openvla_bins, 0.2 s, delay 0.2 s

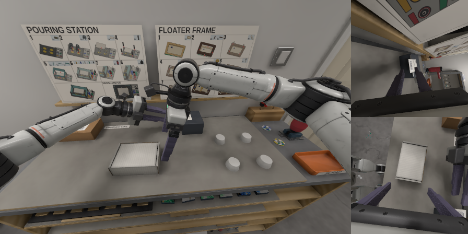R -39 93 439, -26 80 55, -7 -58 81, 128. L -52 -4 589, 84 15 52, 44 -76 -49, 36. Base. Head -12 35. Camera 1291, 0 -81 -58

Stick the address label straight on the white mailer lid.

128 128 128 128 128 128 255 142 132 137 128 128 128 71 128 128 128 128 128
